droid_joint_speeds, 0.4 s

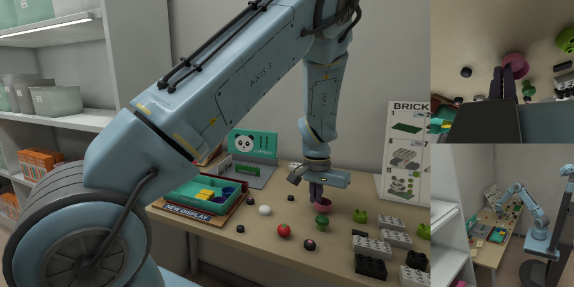R joints 34 48 21 100 -45 45 11, 557 -190 31, -2 -7 -100, -25 -96 7, 3. Torso joints 524. Base. Camera -58 -221 367, 84 46 -30, 47 -88 -3

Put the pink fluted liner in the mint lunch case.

[-0.27, -0.23, 0.06, 0.34, 0.01, -0.09, 0.44, 1.00, 0.000, 0.000, 0.000, 0.000]
